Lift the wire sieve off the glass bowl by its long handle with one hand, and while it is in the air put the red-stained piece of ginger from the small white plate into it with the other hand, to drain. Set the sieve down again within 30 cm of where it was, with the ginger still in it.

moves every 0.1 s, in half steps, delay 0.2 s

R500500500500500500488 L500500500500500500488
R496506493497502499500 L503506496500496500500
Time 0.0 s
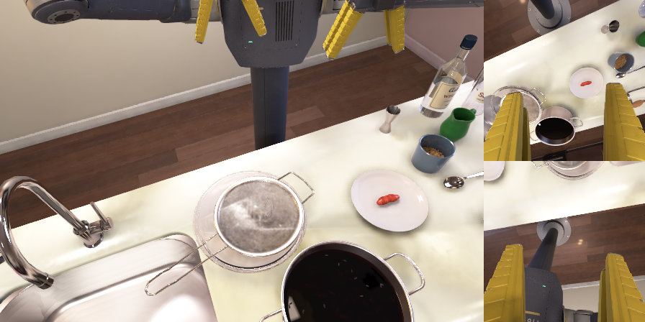C551 R481586412500600500400500492110e399552402 L552592397500600500600500508110e632564405

R492514479494508496476 L508516489500488500476
R487526464489512492500 L514528484500480500500
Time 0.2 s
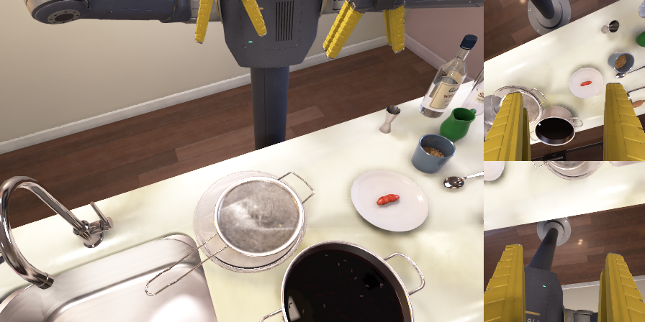C551 R481586412500600500400500492110e399552402 L552592397500600500600500508110e632564405

R481534452487516486467 L518538478500472500474
R477540440483520484500 L523548473500466500500
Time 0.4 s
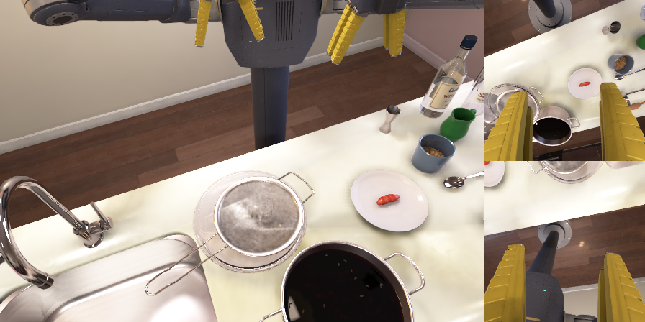C551 R480588409502600497400502496102e398553402 L553594396500600500599500514094e632566405

R473548431482524482478 L528558466500460500487
R473552426481524480500 L533562464500456500500
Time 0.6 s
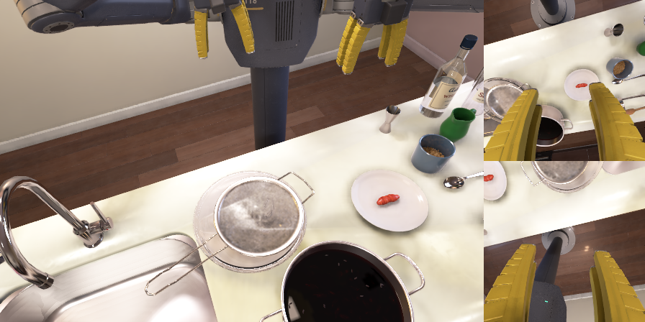C551 R478592404507599492400507502077e393557403 L555599393500600500597500525074e634569406

R472554425481524480482 L533566462500454500482
R469554424481524480500 L531566463500456500500e521556507
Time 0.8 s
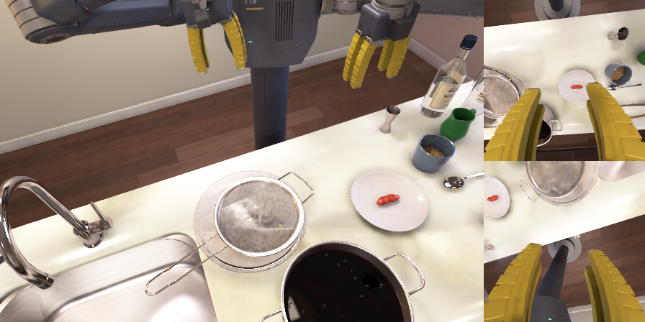C551 R475598396513598484402514510063e387564404 L558605389500600500592500539063e637574406

R471554423482522477489 L533566462499456498486e520556508
R471556423482522477500 L533566462499456498500
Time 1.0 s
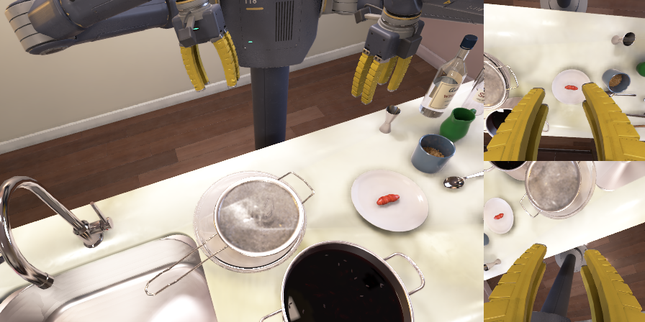C551 R472603388518596477404522518052e381571406 L561612385500600501584500554051e640579407

R470558421484522477500 L531566463497456499500
R470560421483522475500e459592531 L531566463498454501500
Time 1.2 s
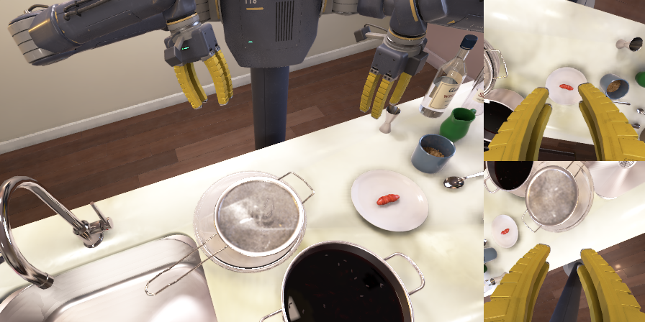C551 R469609380524592470408531524046e375579408 L565619381500600501574499567043e642585408

R471560418485522474500 L529566464500456500500
R470562417485520474500 L529568464500456500500
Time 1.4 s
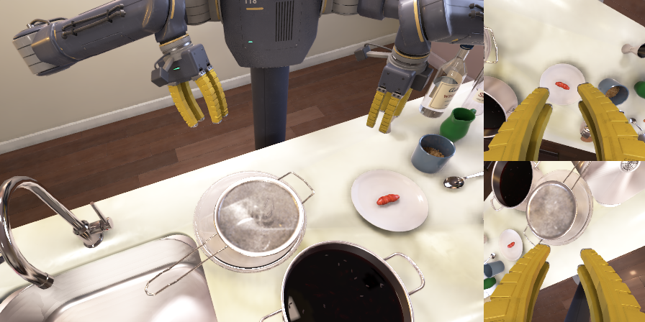C551 R466616371529588463413540529046e370588411 L568627377500600500562500578043e644591409

R470564417485520474500 L532570465499454498500
R470566417486520471500 L531570467497454499500
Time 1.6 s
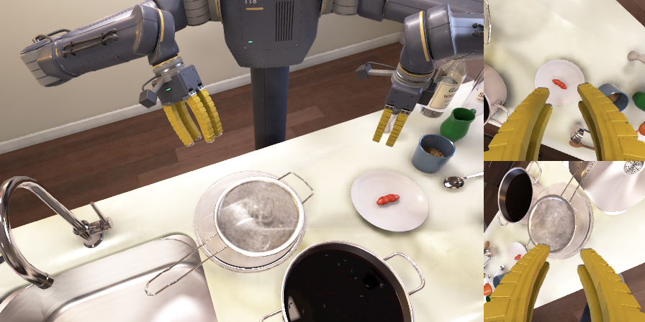C551 R463622363533583456420550533046e366597415 L571634373500600501548499588043e645596410

R472566416488518470500 L528570466498456501500e506556513
R471568414488518470500 L526572467500456500500e503558512
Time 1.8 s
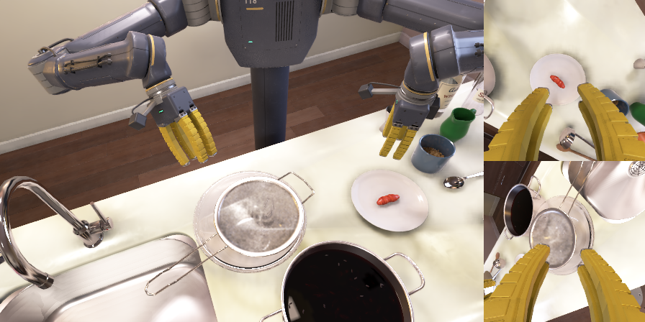C551 R460629354538578450427559536046e364606418 L575641370500600501533499595043e647601412

R471568414487518469500 L525574470499456498500
R470568415487516469500 L523570473499456498500
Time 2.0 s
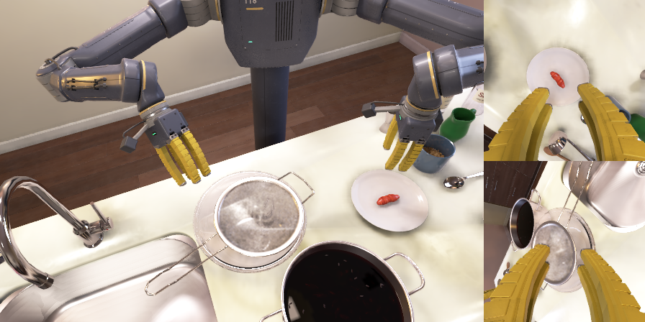C551 R457636345542571444436567538046e362615422 L578649366499600501517500599043e647607413

R470566417489516468500 L520568477498458501500
R476560423490514469500 L515560481498464501500
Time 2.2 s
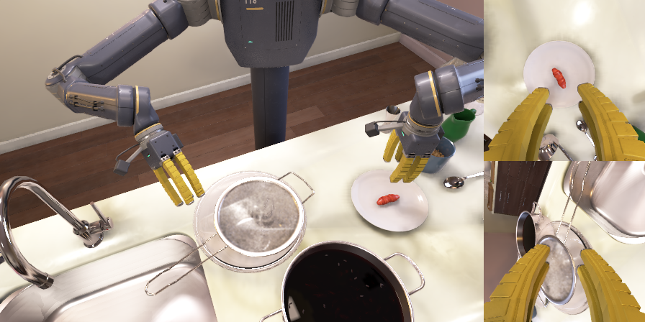C551 R453643336546564439447575539046e361623425 L580657363500600501500499600043e647612414

R479552435491512473500 L512550488499470498500
R484540450492510479500 L505540493499476498500
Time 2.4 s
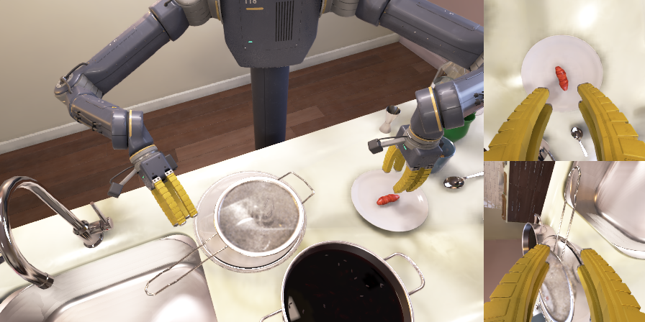C551 R451650327550557434458582539046e362631427 L582664361499600500485499599043e648617415

R489528463495506485500 L503530496500482500500
R494516478496504491500 L502516499498490501500
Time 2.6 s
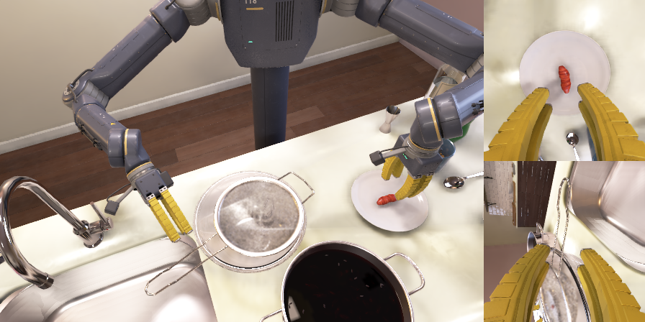C551 R448655321552550431467586538046e364637429 L583669360500600501475499597043e647621416

R497506490 L500506500
R501500497499502498500
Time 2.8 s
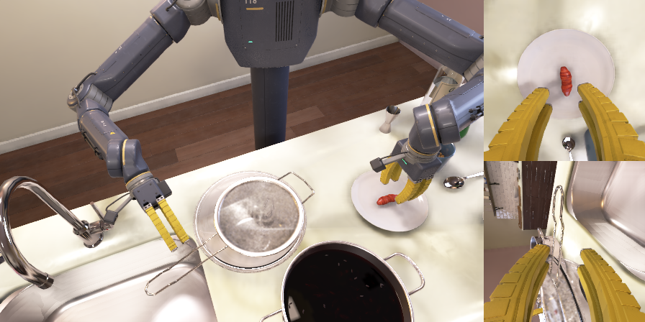C551 R447658318553547429471588537046e366641429 L584671359500600501469499595043e647623416

hold
hold
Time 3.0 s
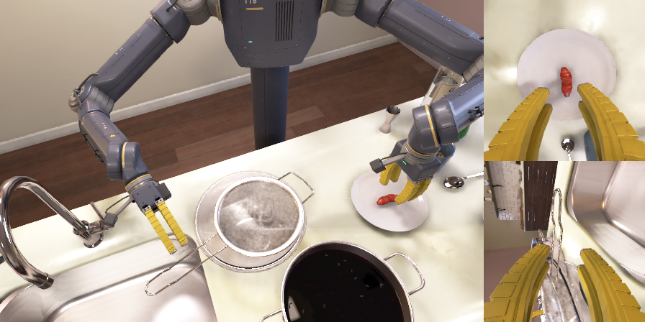C551 R447658317553546429473589536046e366642429 L583672359500600500469500595043e647624417

R506502495 L499512503
R514506484 L495532504
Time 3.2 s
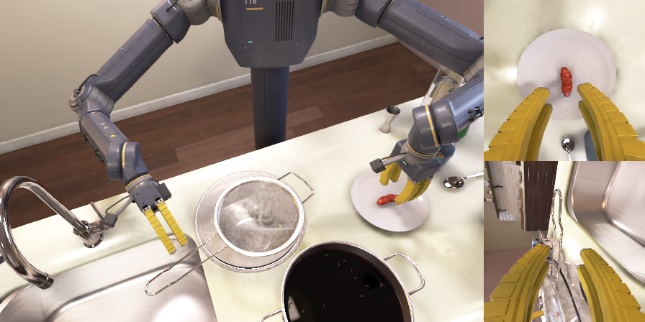C551 R447658317553545428473589537046e366642429 L583672359500600500469500595043e647624417

R525510470 L495550504e492534506
R533510457 L496556502e492538506
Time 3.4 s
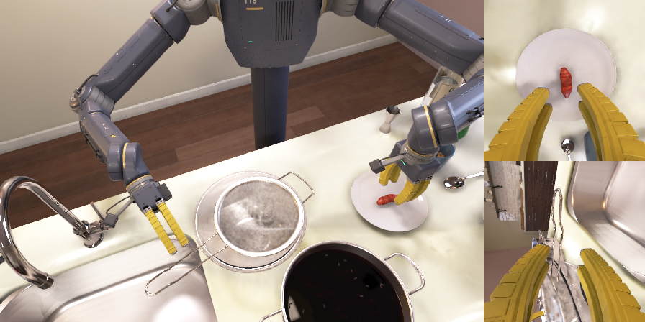C551 R448658316553545428473589537046e367643429 L583673360500600500469500595043e647624417

R536506456 L498548501e495530507
R533502457500500500460 L498534501500500500476
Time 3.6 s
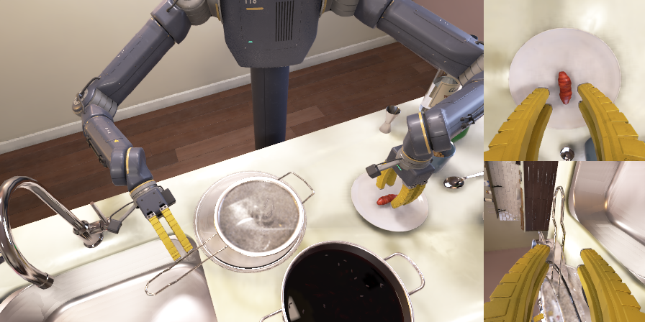C551 R451659313553545429473589537046e369644426 L583679360500600500469500595043e647628417

R523502469500500500460 L500518500
R513500480500500500460
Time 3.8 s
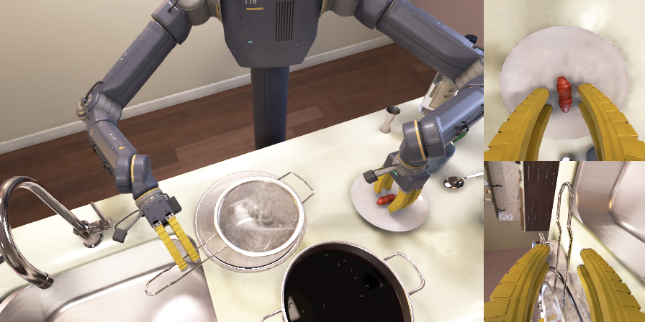C551 R455660308553546429473589537046e374644422 L583684360500600500469500595043e646631418

R507500492500500500460
R503500496500500500465
